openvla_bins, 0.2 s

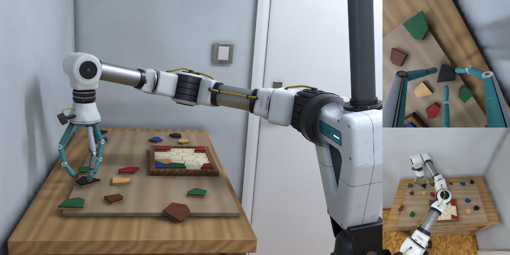R -294 128 1181, -5 97 25, -53 -23 82, 55, tips 0 -34 200, 29 17 199, -29 17 199. Base. Camera 476, 4 -97 -25

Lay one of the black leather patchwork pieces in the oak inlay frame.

128 134 130 128 128 128 80 128 128 128 128 128 128 128 128 128 128 128 128
